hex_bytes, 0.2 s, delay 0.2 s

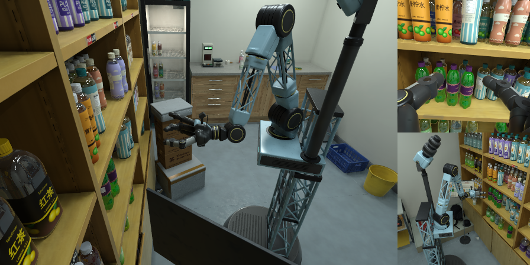R -108 491 775, -99 2 -11, -11 -3 99, 66, tips 0 -46 176, 30 124 157, 0 43 178, -30 125 157. Base. Camera 1832, 2 52 85, 100 -3 0

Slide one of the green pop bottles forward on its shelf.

7FC7FB8007FA7F880A919800800800800800800800800800800800800800800800
